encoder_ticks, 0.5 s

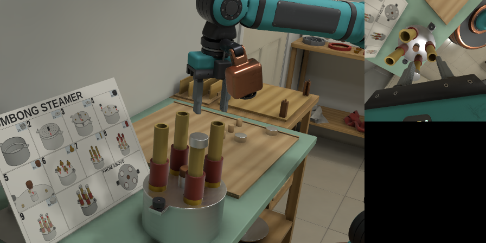R joints -54 4 79 0 97 -89, 427 506 1118, 0 1 -100, -60 -80 0, 54. Camera -23 1442 1514, 45 -81 -39, -86 -51 7
1434,2088,2950,2052,3149,1031,54

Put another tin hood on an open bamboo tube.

1577,1985,3096,2049,3108,889,54
